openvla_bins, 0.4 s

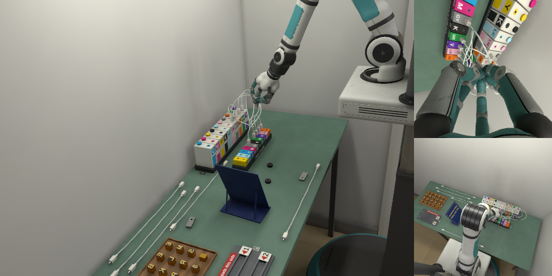R 222 -170 1730, -34 59 73, -44 -78 43, 5, tips 0 -10 141, 12 -5 149, 9 6 143, -8 6 143, -12 -5 149. Base. Camera 1775, -10 -87 -48

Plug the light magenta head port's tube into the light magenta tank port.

72 144 166 175 115 136 0 128 128 128 128 128 128 128 128 128 128 128 128 128 128 128 128 128 128
